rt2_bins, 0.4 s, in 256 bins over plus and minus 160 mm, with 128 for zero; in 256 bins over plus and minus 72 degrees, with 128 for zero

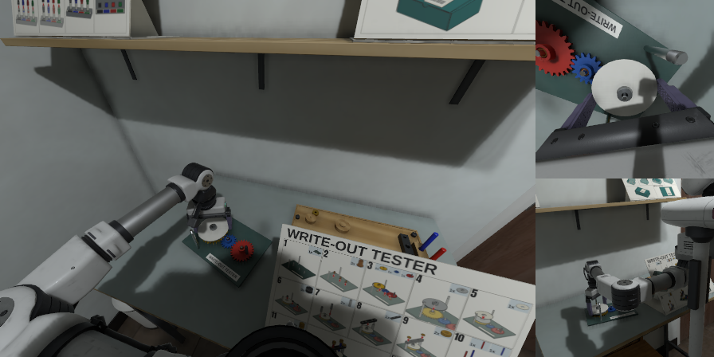R 610 271 942, 0 0 -100, -28 96 0, 105. Base. Camera 255 15 1474, 77 14 -63, 17 -98 0

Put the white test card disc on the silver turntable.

0 128 128 128 128 128 128 0 128 128 128
